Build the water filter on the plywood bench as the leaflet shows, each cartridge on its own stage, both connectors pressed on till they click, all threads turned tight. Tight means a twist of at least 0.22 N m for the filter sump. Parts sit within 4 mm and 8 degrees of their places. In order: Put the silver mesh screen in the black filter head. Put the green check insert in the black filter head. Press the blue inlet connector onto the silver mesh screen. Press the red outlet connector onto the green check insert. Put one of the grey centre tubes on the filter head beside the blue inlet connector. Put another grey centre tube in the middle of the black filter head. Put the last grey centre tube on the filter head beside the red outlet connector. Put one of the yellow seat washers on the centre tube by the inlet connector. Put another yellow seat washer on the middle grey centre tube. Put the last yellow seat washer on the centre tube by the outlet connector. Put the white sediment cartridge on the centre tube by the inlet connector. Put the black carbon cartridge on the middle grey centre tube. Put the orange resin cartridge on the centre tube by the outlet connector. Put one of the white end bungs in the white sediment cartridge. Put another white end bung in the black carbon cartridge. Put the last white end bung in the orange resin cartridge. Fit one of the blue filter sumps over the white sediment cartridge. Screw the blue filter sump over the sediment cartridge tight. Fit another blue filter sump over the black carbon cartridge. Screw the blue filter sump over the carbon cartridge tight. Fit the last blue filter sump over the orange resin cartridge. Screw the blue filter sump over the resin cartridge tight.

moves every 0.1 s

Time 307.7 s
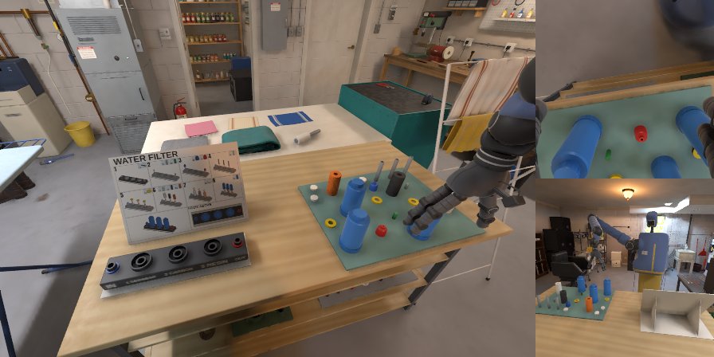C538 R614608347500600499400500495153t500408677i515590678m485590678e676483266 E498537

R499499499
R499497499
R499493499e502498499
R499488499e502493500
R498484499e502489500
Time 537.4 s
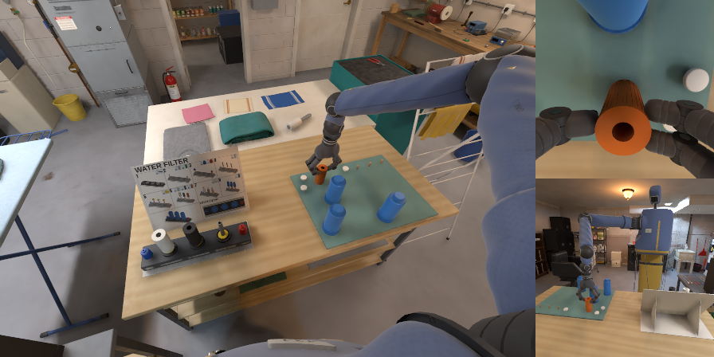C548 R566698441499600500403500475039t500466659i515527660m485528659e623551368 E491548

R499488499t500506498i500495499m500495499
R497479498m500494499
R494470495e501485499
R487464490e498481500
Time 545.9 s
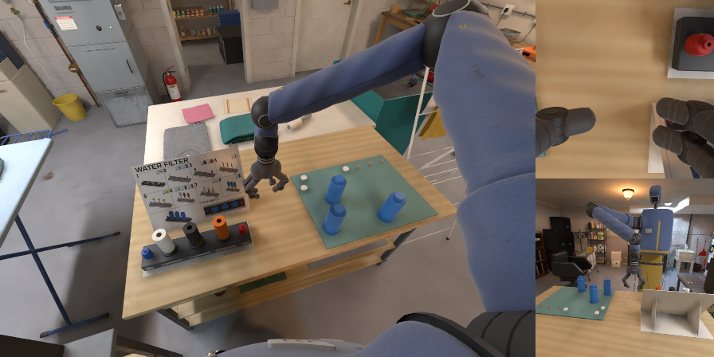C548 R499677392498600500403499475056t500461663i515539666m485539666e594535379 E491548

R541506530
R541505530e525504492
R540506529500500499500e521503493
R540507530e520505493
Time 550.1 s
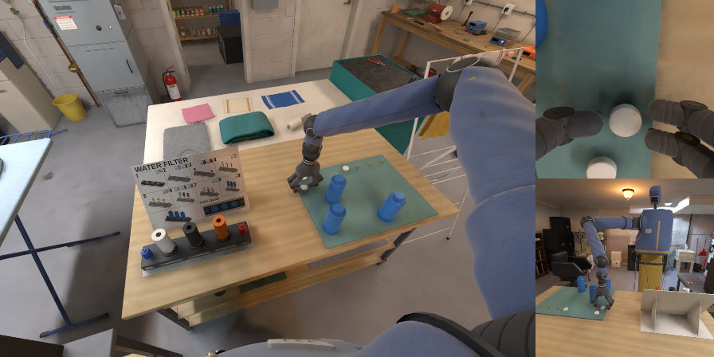C548 R545713427500600500403500475039t500469658i515530660m485530660e613559374 E491548

hold
hold
Rt500505500i500495500m500495500
hold
Ri500495500m500495500
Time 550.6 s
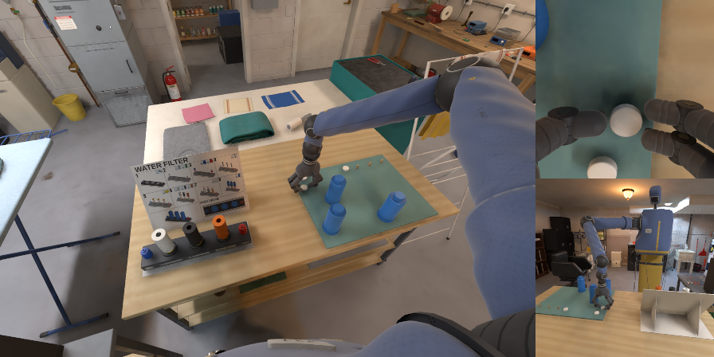C548 R546713427500600500403500475031t500473658i515526660m485526660e613559374 E491548

Rt500503500i500495500m500495500
Ri500495500m500495500
Rt500502500i500495500m500495500
Rt500503500i500495500m500495500
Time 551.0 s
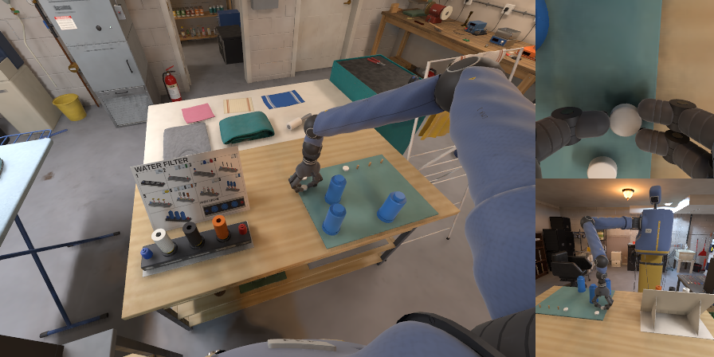C548 R546713427500600500403500475023t500475658i515520660m485521660e613559373 E491548

Rt500504500i500495500m500495500
Rt500499500i500495500m500499500
Rt500500499i500499499m500499499
Rt500502498i500499498m500498498
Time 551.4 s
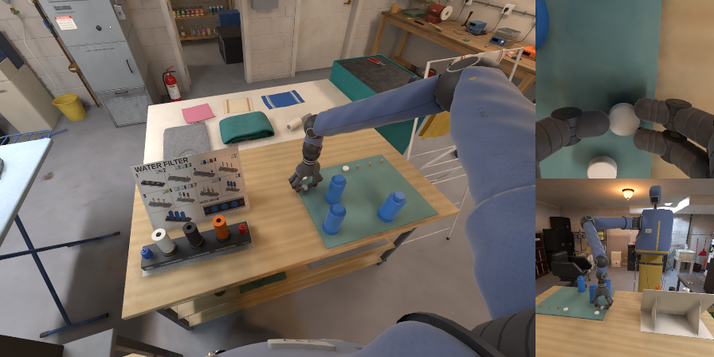C548 R546713427500600500403500475021t500475659i515518660m485519660e613558374 E491548

Ri500500499m500499499
Ri500498499m500498499
Rt500503500
hold
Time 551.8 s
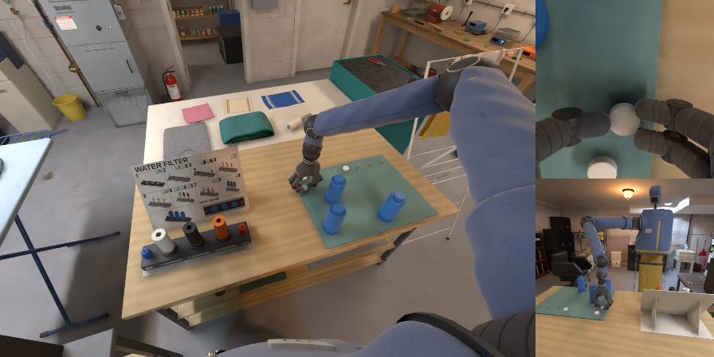C548 R546713427500600500403500475021t500476658i515518660m485519660e613558374 E491548

hold
R499492499
R498484498
R494474496
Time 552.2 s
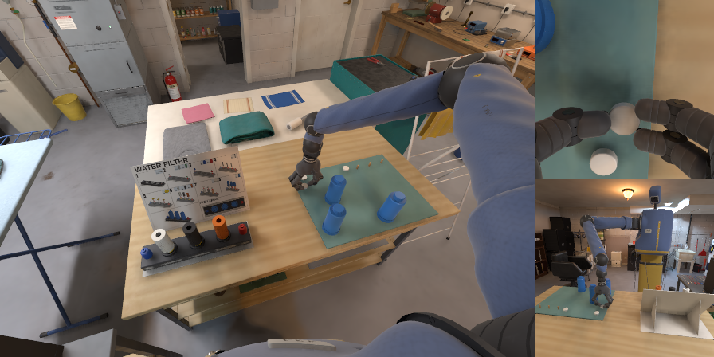C548 R545709427500600500403500475021t500476659i515518660m485519660e614557373 E491548

R488469492
R478467487e496483503
R468469481e489483505
R460474477
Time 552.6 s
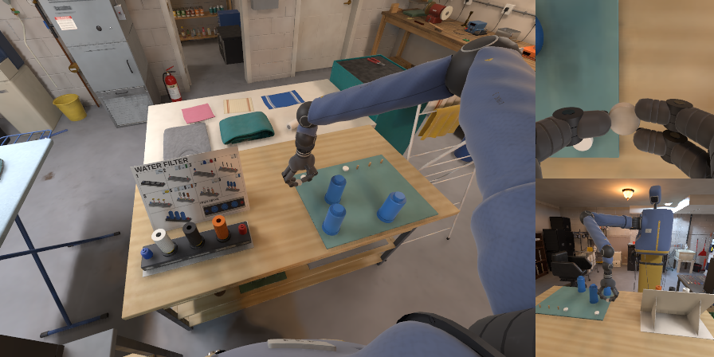C548 R534696421499600501403500475021t500476659i515518660m485519660e613549374 E491548

R456480475
R454484474e477498509
R454485474e473495510
R456485474e474496509
